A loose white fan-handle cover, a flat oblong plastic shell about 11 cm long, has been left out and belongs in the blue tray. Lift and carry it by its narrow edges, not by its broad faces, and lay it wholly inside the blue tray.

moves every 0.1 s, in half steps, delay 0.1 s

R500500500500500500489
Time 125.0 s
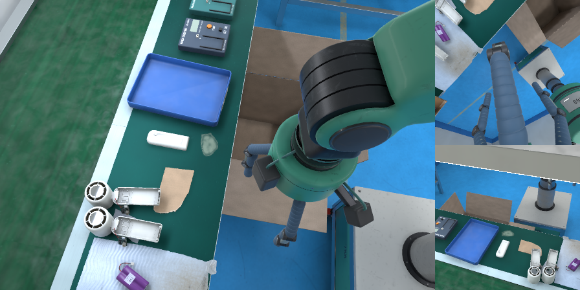C562 R534637296500600500516500599128e636486300

R493502508
R482510521500500500478
R465520541
R449532559500500500467
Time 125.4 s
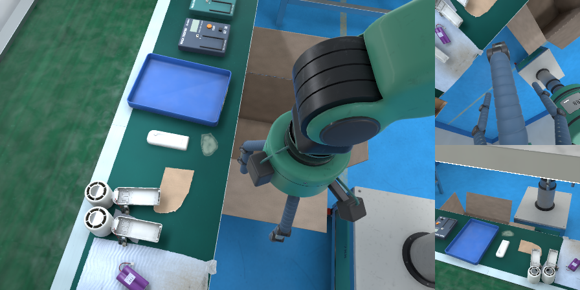C562 R530639300500600500516500599119e632488302

R439538571
R434544580500500500488
R431546580
R430548582
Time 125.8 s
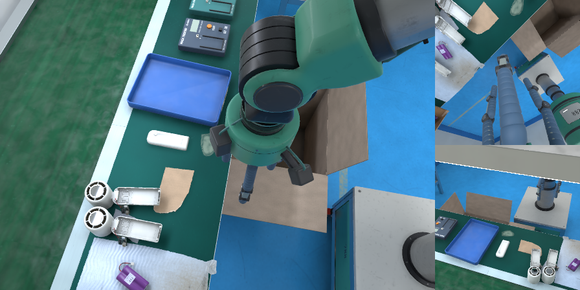C562 R519646313501600499516501599084e622495307

R430548582
R431550580
R432554579
R432554579
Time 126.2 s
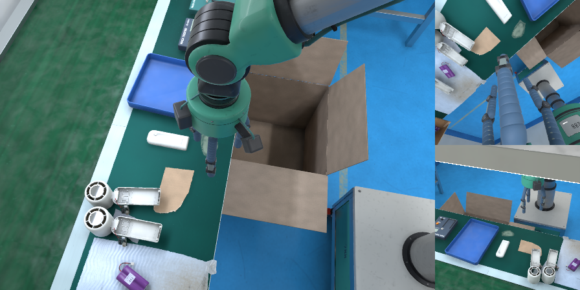C562 R502657332501600499516501599084e605510317

R432556579
R432560576
R435564573
R439570571
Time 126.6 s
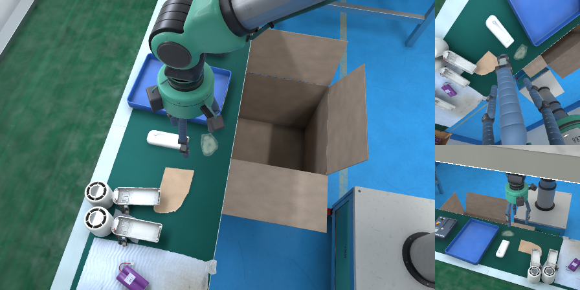C562 R490668345502600499516501599084e595522323

R443576567
R448584561
R458584546
R473582532
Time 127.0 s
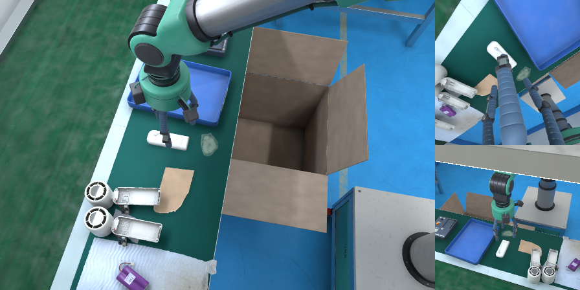C562 R479684358502600499516501599084e585541331

R486566517
R493548505
R498528499
hold
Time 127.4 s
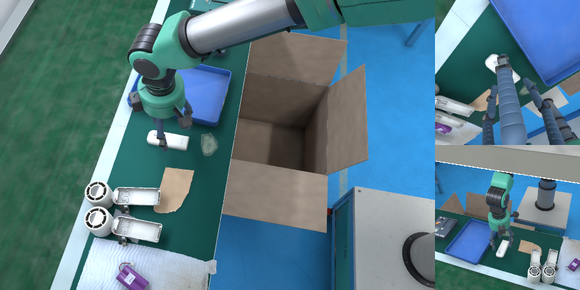C562 R476697361501600500516500599084e580553334

hold
hold
hold
R497510503
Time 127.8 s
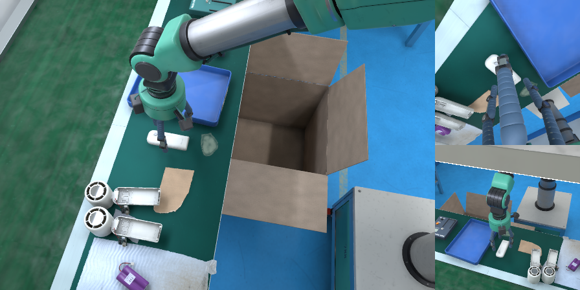C562 R476697361500600500516500599084e580554334

R496520505
R499526504
R499518502
R500510500
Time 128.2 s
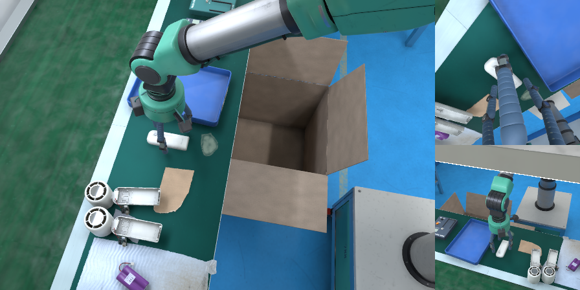C562 R476701362500600500516500599084e579556335

hold
hold
R500498500500500500472
hold
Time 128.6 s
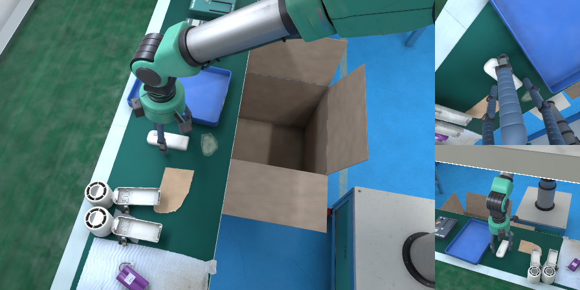C562 R476702362500600500516500599084e579557335

hold
hold
hold
hold
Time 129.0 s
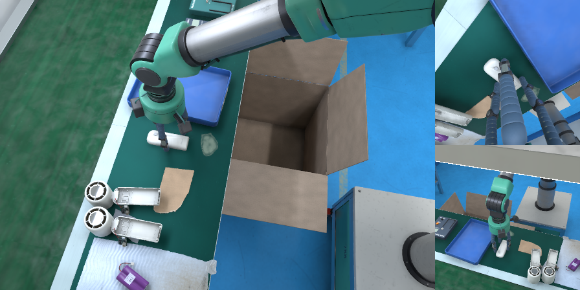C562 R476702362500600500516500599061e578558335

R500496500
R500484500
R500468500
R500450500
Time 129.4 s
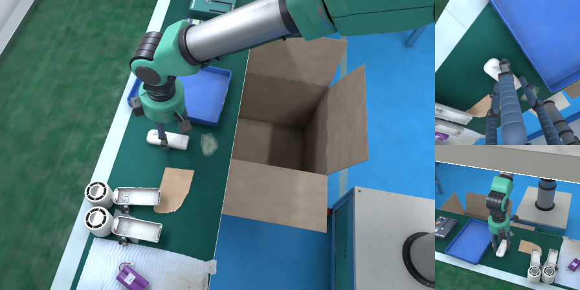C562 R476700362500600500516500599061e579557335

R501440498
R500446500
R500462500
R502484501
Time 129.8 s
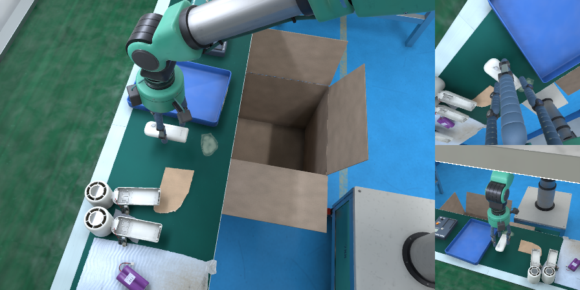C562 R476689362500600500516500599061e581549334

hold
hold
hold
R503498515
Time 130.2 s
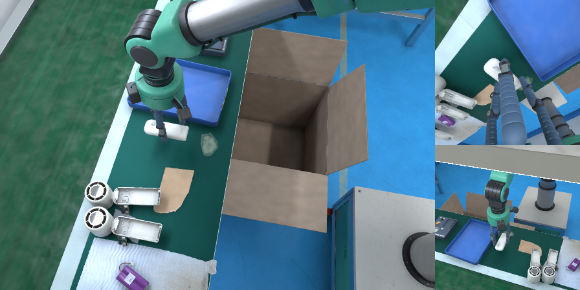C562 R476688362500600500516500599061e581548334

R505494534
R510492562
R513488583
R517490599
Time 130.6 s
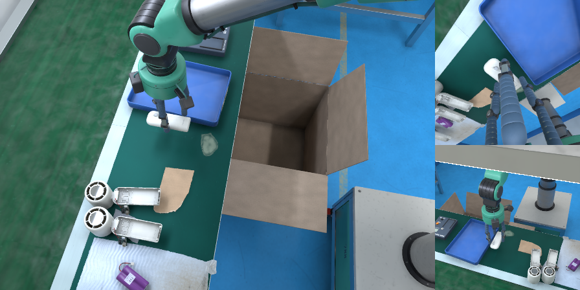C562 R477687371500600500516500599061e582548338

R518492605
R518502605
R519516601
R515534584
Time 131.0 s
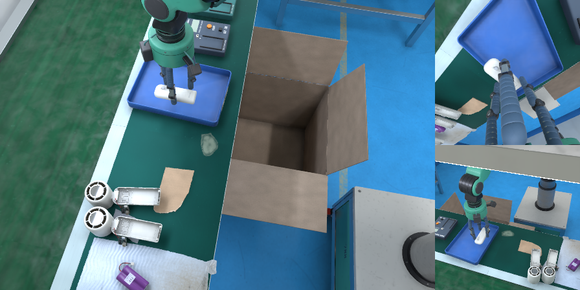C562 R481687392501600499516501599061e584551349

R510546562
R506554536
R504552517
R502538504
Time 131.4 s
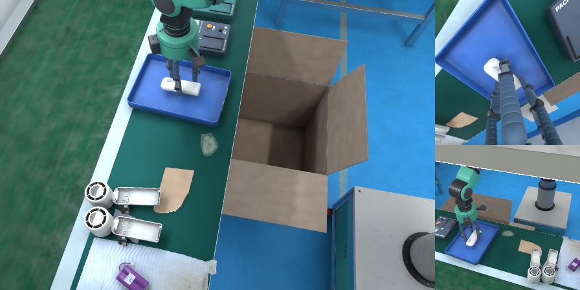C562 R482696403501600499516501599061e584560356

R500526500
hold
R500504500
hold
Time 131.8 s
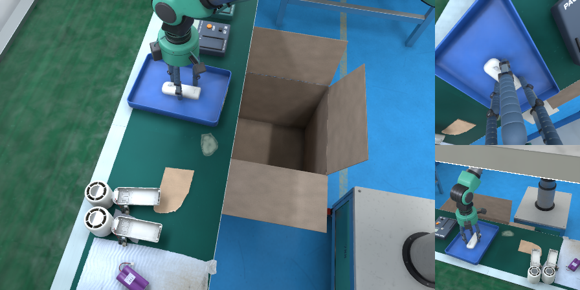C562 R482701403500600500516500599061e583564357

hold
R501500498500500500523
hold
hold
hold
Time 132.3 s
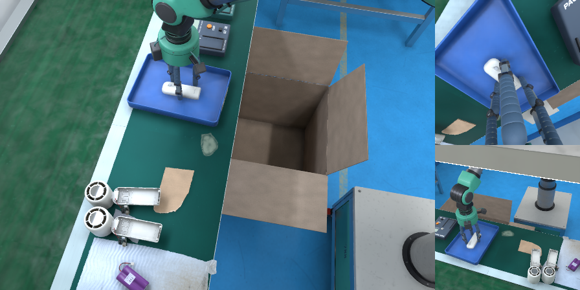C562 R482701403500600500516500599063e583564357

hold
hold
R500490500
R500474500
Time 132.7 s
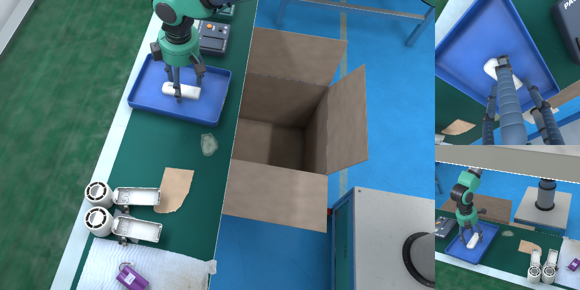C562 R483701403500600500516500599084e583564357

R500448500
R500422500
R499406502
R500404500500500500500
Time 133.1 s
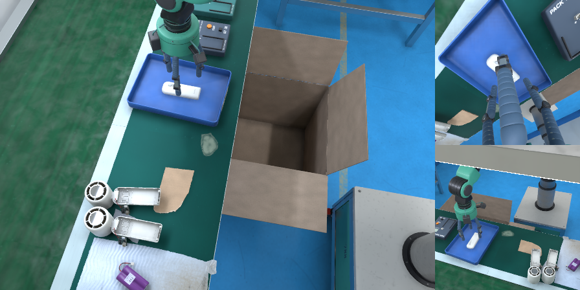C562 R482687403500600500516500599084e586554356

R500418500
R500438500
R502466501
hold
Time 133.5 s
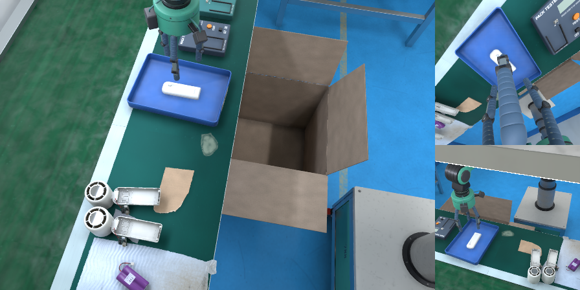C562 R483674403500600500516500599084e588547355

R500496500
hold
hold
R500500500
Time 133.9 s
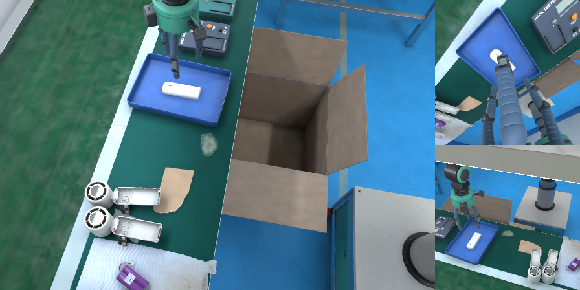C562 R483673403500600500516500599084e588546355

hold
hold
hold
hold
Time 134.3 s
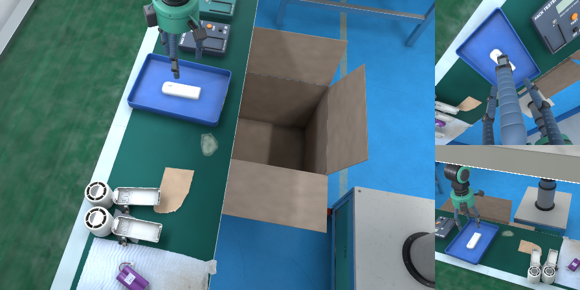C562 R483673403500600500516500599084e588546355

hold
hold
hold
hold
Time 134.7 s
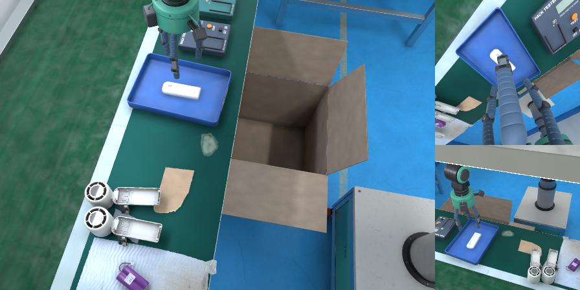C562 R483673403500600500516500599084e588546355

done
